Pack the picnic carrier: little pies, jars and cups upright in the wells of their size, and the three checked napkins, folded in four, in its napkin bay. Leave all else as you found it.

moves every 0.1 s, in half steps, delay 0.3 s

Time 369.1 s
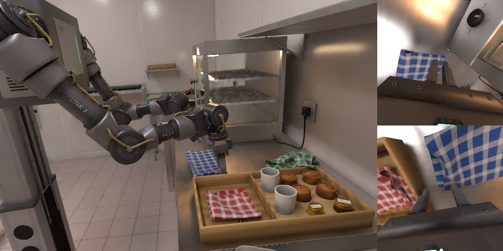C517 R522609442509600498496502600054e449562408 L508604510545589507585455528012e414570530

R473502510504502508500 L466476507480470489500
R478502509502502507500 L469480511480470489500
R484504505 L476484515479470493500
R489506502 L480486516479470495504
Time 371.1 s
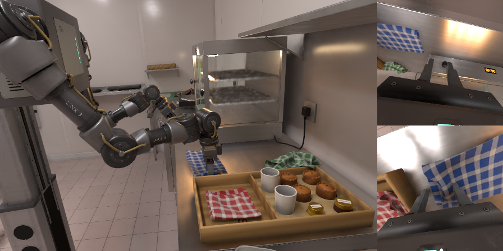C517 R512615446500600502498498600060e442566411 L485589528558581503496499600032e386578507

R500506500
hold
hold
hold
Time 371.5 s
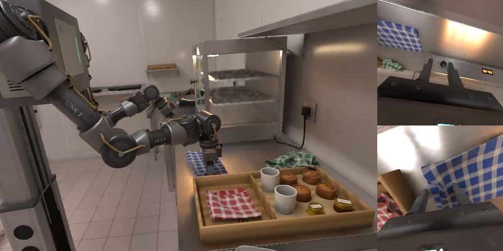C517 R512617446500600502498498600060e442566411 L485589529559581504494500600035e386578508

L502500501
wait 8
R499506502502500501494
R498506506502500501488
R499506508
R499506510500500500482
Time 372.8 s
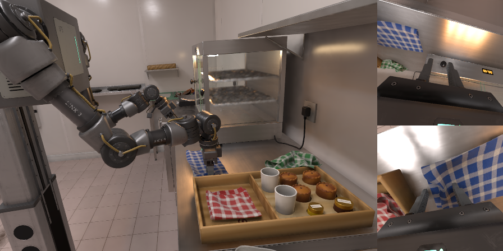C517 R512617446500600502498498600060e442566411 L485589529559581504494500600035e386578508

R498506512502500501500
R498506512502500501479
R500506506502500501500
R501506504502500501494
